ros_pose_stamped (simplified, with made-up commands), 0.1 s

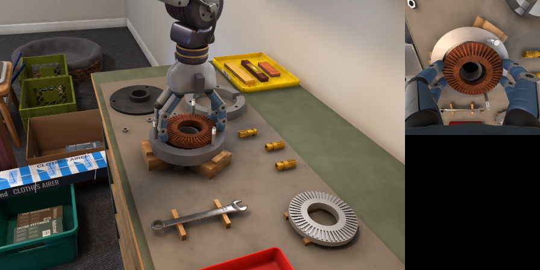R 827 211 82, -1 0 -100, 100 1 -1, 105, tips 19 -60 147, 18 61 147, -18 62 147, -18 -60 147. Base. Camera 617 -377 483, 31 77 -56, 94 -35 4
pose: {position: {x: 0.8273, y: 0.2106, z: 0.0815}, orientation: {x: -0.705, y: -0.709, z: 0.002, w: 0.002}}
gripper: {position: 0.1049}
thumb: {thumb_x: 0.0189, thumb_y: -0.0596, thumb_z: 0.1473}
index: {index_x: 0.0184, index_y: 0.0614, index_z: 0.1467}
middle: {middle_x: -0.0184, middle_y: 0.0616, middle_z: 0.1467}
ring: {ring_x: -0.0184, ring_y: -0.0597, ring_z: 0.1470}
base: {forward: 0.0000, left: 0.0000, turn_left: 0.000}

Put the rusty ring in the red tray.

pose: {position: {x: 0.8269, y: 0.2105, z: 0.0817}, orientation: {x: -0.704, y: -0.710, z: 0.003, w: 0.002}}
gripper: {position: 0.0888}
thumb: {thumb_x: 0.0180, thumb_y: -0.0358, thumb_z: 0.1485}
index: {index_x: 0.0184, index_y: 0.0205, index_z: 0.1460}
middle: {middle_x: -0.0184, middle_y: 0.0208, middle_z: 0.1459}
ring: {ring_x: -0.0184, ring_y: -0.0197, ring_z: 0.1460}
